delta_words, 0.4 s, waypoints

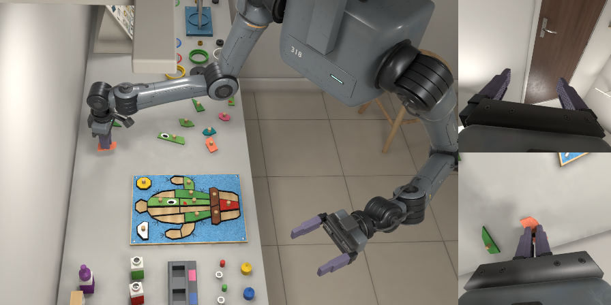R -285 1406 1229, 0 100 0, -13 0 -99, 11. L 265 1072 655, -87 3 -49, 49 0 -87, 94. Base. Camera 1470, 6 75 65, 100 -8 0

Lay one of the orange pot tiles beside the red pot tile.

R right 135 up 9 near 75 ccw 1 close 11 L right 0 B500500500
